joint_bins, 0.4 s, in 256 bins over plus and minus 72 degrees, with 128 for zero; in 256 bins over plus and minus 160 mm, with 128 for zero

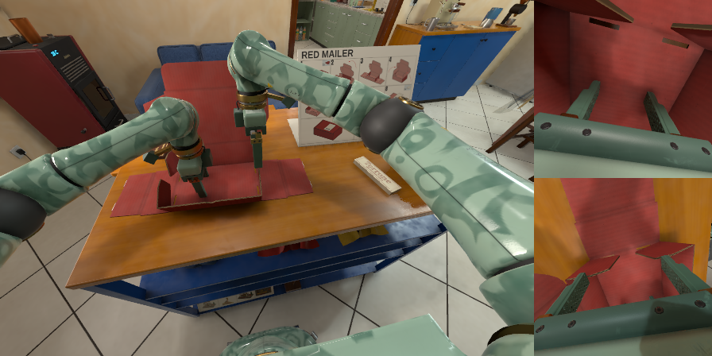R joints 97 11 -72 68 138 -137 21, 558 -57 100, -14 1 -99, -99 5 14, 109. L joints 86 24 -75 87 116 -121 9, 544 104 15, 0 -1 -100, 100 -4 0, 66. Torso joints 246. Base. Head -11 49. Camera 180 -15 418, 65 -13 -75, -19 -98 0

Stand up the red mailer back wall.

125 133 127 143 126 131 135 235 128 128 128 128 128 128 128 154 128 128 128 128 128 128
